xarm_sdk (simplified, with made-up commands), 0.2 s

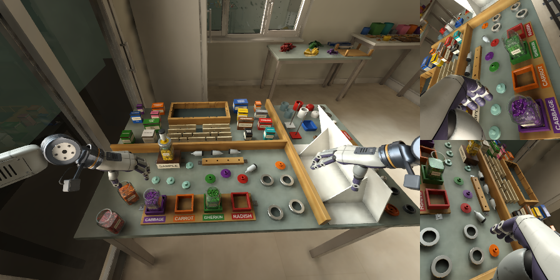R 400 -400 243, 0 0 -100, 71 71 0, 96, tips 15 -12 123, 21 106 124, 4 106 125, -13 107 122, -28 104 102. L 439 248 192, 0 0 -100, -37 93 0, 72, tips 15 -3 125, 21 -90 125, 4 -90 125, -13 -91 122, -27 -90 109. Base. Camera 130 -4 698, 70 -3 -72, -4 -100 0
right.set_servo_cartesian([399.6, -400.3, 243.1, -180.0, -0.1, 135.1])
right.set_gripper_position(850)
right.move_thumb(15.0, -12.1, 123.1)
right.move_index(21.1, 105.7, 124.2)
right.move_middle(4.0, 106.3, 125.3)
right.move_ring(-12.5, 106.7, 121.6)
right.move_little(-28.1, 104.4, 102.2)
left.set_servo_cartesian([438.7, 247.9, 192.5, 179.9, -0.1, -158.4])
left.set_gripper_position(637)
left.move_thumb(15.2, -3.5, 124.8)
left.move_index(21.3, -90.4, 125.4)
left.move_middle(3.8, -90.4, 125.3)
left.move_ring(-12.5, -90.8, 121.8)
left.move_little(-27.0, -90.2, 108.8)
base.move(0.0, 0.0, 0.0)

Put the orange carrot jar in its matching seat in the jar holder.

right.set_servo_cartesian([400.2, -399.8, 243.3, -179.9, -0.1, 135.1])
right.move_thumb(14.9, -12.0, 123.1)
right.move_ring(-12.6, 106.7, 121.6)
left.set_servo_cartesian([454.3, 291.3, 164.5, 179.9, -0.1, -146.4])
left.set_gripper_position(639)
left.move_thumb(15.2, -3.2, 124.8)
left.move_index(21.2, -90.5, 125.4)
left.move_ring(-12.5, -90.9, 121.8)
left.move_little(-27.3, -92.1, 108.7)
base.move(0.0, 0.1, 0.0)
